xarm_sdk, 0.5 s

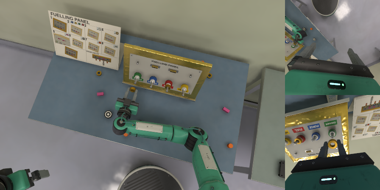R 685 -189 209, 72 -61 -31, 65 76 1, 31. L 442 241 633, 0 0 -100, 0 100 0, 110. Base. Camera 371 -102 1324, 24 -11 -97, -42 -91 0
right.set_servo_cartesian([684.7, -188.6, 208.7, 178.3, 71.6, 137.9])
right.set_gripper_position(239)
left.set_servo_cartesian([442.0, 240.8, 633.1, -179.9, -0.1, -179.9])
left.set_gripper_position(850)
base.move(0.0, 0.0, 0.0)

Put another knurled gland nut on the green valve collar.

right.set_servo_cartesian([695.8, -199.6, 202.6, 179.7, 72.2, 139.7])
right.set_gripper_position(0)
left.set_servo_cartesian([441.2, 238.7, 633.6, -180.0, -0.1, -179.9])
